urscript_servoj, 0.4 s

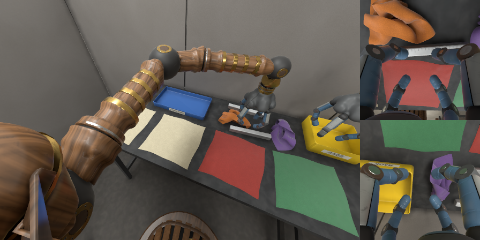R joints 69 93 -84 100 94 -96 -15, 656 -470 177, -1 0 -100, 70 72 0, 69, tips 0 -44 179, 44 0 179, 0 44 179, -44 0 179. L joints 2 96 -97 77 -83 85 25, 684 -171 115, 0 0 -100, 66 -75 0, 69, tips 0 45 179, 45 0 179, 0 -44 179, -45 0 179. Torso joints 261. Base. Head 18 48. Camera 113 20 654, 63 21 -75, 31 -95 0
servoj([1.2052, 1.6304, -1.4597, 1.7405, 1.6466, -1.6711, -0.2562]) # right
rq_move(165) # right
set_thumb([0.000, -0.044, 0.179]) # right
set_index([0.044, 0.000, 0.179]) # right
set_middle([0.000, 0.044, 0.179]) # right
set_ring([-0.044, 0.000, 0.179]) # right
servoj([0.0365, 1.6781, -1.6863, 1.3411, -1.4403, 1.4817, 0.4375]) # left
rq_move(165) # left
set_thumb([0.000, 0.045, 0.179]) # left
set_index([0.045, 0.000, 0.179]) # left
set_middle([0.000, -0.044, 0.179]) # left
set_ring([-0.045, 0.000, 0.179]) # left
set_torso([0.261])
set_base([0.000, 0.000, 0.0000])
set_head([0.3127, 0.8388])

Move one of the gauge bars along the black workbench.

servoj([1.2103, 1.6301, -1.4570, 1.7272, 1.6385, -1.6692, -0.1923]) # right
set_thumb([0.000, -0.045, 0.179]) # right
set_index([0.045, 0.000, 0.179]) # right
set_middle([0.000, 0.045, 0.179]) # right
set_ring([-0.045, 0.000, 0.179]) # right
servoj([-0.0367, 1.6559, -1.7059, 1.2640, -1.4555, 1.4644, 0.5000]) # left
set_index([0.044, 0.000, 0.179]) # left
set_ring([-0.044, 0.000, 0.179]) # left
set_base([0.000, 0.000, 0.0001])
set_head([0.3109, 0.8383])
